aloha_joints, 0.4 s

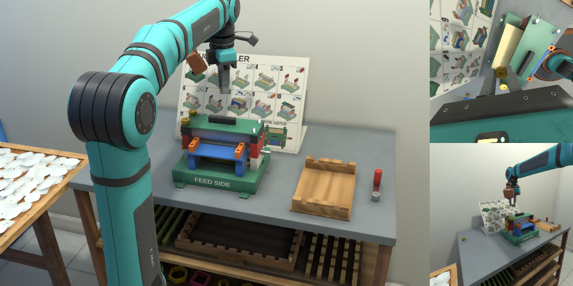R joints 20 -1 92 1 89 -124, 616 -204 242, 0 1 -100, -97 -23 0, 24. Base. Camera -545 -185 737, 86 1 -50, -2 -100 -5
[0.357, -0.009, 1.601, 0.011, 1.549, -2.163, 0.22, 0.000, 0.000, 0.000]

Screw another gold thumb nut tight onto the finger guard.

[0.537, -0.052, 1.678, 0.003, 1.513, -2.518, 0.12, 0.000, 0.000, 0.000]
